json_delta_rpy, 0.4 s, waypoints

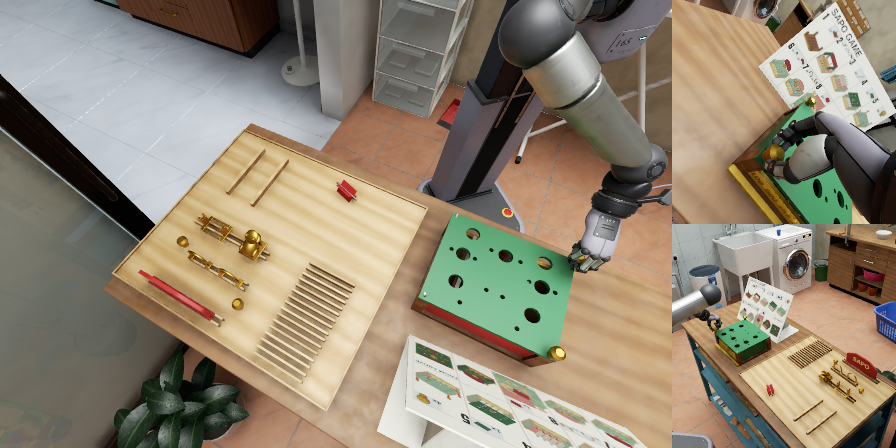R 479 -240 120, -1 1 -100, 80 -60 -2, 19, tips 12 20 104, 20 52 105, 5 53 105, -8 34 54. Base. Camera 605 -760 748, -47 11 -88, 27 96 -3

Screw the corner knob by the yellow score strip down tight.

{"arm": {"position": {"x": -1.4, "y": -2.4, "z": 0.1}, "rotation": {"roll": -0.8, "pitch": -0.5, "yaw": -59.5}, "grip": 0.05, "thumb": {"thumb_x": 1.3, "thumb_y": 12.6, "thumb_z": -2.9}, "index": {"index_x": -1.1, "index_y": -6.1, "index_z": -2.1}, "middle": {"middle_x": 0.0, "middle_y": -5.4, "middle_z": -2.0}, "ring": {"ring_x": 0.0, "ring_y": 0.0, "ring_z": -3.5}}, "base": {"forward": 0.1, "left": 0.0, "turn_left": 0.0}}
